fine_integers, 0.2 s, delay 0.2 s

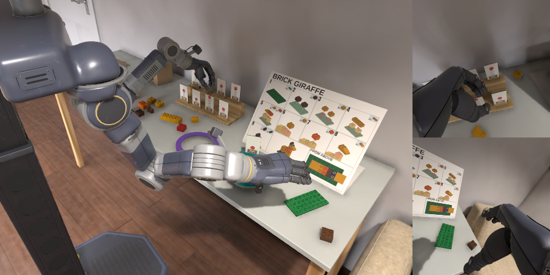R 399 -469 198, 49 -4 -87, 77 -45 45, 96, tips 15 -12 123, 21 106 124, 4 106 125, -13 107 122, -28 104 102. L 616 95 183, 22 -34 -91, -93 -35 -9, 20, tips 15 -29 124, 24 -64 126, 6 -64 126, -10 -40 66, -21 -39 60. Camera -80 -779 710, 50 64 -58, 79 -61 1
39919,-46947,19812,23735,14471,5896,9600,1495,-1205,12306,2111,10566,12424,396,10633,12532,-1254,10669,12162,-2814,10437,10222,61593,9503,18305,23913,-16911,5804,1989,1534,-2922,12429,2367,-6404,12578,598,-6418,12555,-967,-4048,6609,-2138,-3875,5989

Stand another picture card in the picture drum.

39914,-46931,19823,23735,14468,5890,9600,1492,-1200,12307,2112,10562,12425,393,10631,12533,-1256,10666,12164,-2815,10434,10224,63372,18963,17236,22956,-17960,5484,1941,1540,-2928,12430,2365,-6410,12577,596,-6434,12559,-969,-4051,6624,-2119,-3876,5992
